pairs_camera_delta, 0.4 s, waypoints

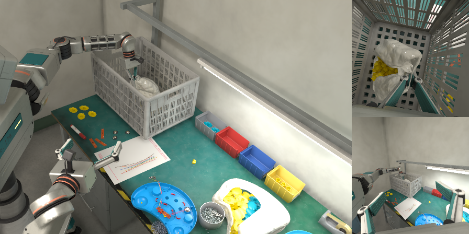R -241 78 1009, 19 -52 83, 98 3 -20, 144. L -237 -184 1937, 10 85 52, -76 40 -51, 0. Camera 1346, 9 -75 -65

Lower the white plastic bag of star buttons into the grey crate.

R: position x=+0 y=+0 z=+0 | L: position x=-6 y=+5 z=+0 rotation rx=-0.4 ry=-1.0 rz=+1.0 grip=+2
